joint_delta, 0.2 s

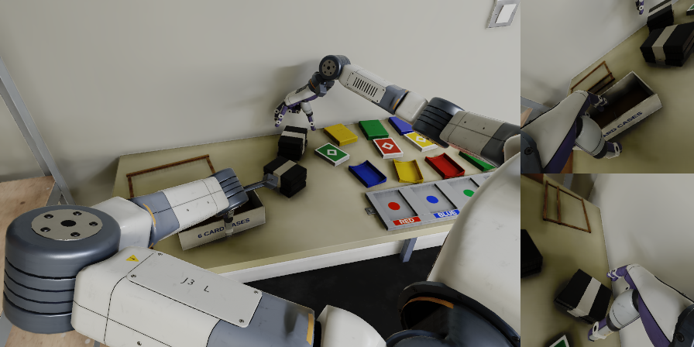R joints 66 33 -42 50 69 -67 -28, 742 -323 85, 0 0 -100, 86 52 0, 96, tips 15 -12 123, 24 106 124, 7 106 125, -10 40 66, -22 40 59. L joints 103 33 -122 107 48 -46 80, 581 84 61, 5 -2 -100, -95 31 -6, 77, tips 15 -6 124, 23 -102 126, 6 -95 125, -10 -41 67, -21 -40 59. Torso joints 687. Base. Camera 69 378 671, 60 -49 -63, -65 -76 -3

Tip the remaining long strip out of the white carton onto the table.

R500500500501500500500500t500500500i500500499m500500500r500500500l500500500 L489497496495484504510494t500495500i500498500m500505500l500500500 B500500500
